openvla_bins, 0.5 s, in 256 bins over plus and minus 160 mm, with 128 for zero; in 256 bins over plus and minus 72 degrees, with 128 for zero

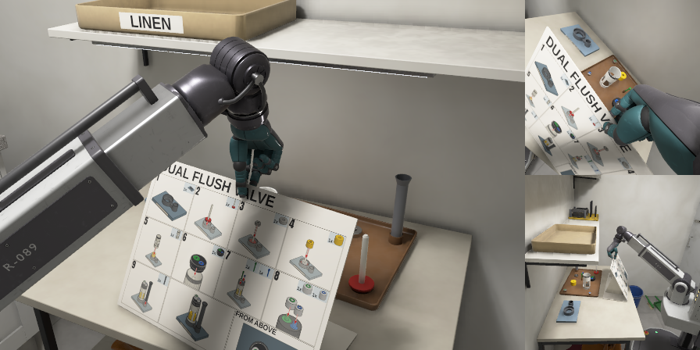R -29 24 860, -8 98 17, 29 -14 95, 0, tips 18 42 122, 23 59 122, 6 53 121, -8 29 64, -17 31 57. Base. Camera 661, -1 -90 -44

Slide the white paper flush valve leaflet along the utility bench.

176 137 107 128 128 128 0 127 128 128 128 128 128 128 129 129 128 128 128 128 128 128 128 128 128
